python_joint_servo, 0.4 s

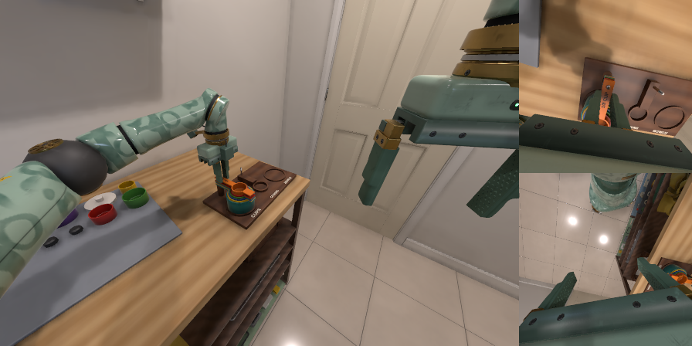R joints 145 39 -90 112 -95 127 -148, 384 -150 278, 0 0 -100, 0 100 0, 110. L joints 108 26 -84 65 -132 123 59, 635 198 98, 0 0 -100, 89 -46 0, 17. Torso joints 219. Base. Camera 208 14 412, 82 13 -55, 15 -99 0
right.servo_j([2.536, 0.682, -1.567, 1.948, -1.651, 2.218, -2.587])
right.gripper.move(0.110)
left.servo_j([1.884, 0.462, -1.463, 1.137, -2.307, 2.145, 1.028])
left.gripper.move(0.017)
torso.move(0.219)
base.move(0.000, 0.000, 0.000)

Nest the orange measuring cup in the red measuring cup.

left.servo_j([1.875, 0.463, -1.461, 1.140, -2.307, 2.138, 1.034])
left.gripper.move(0.000)
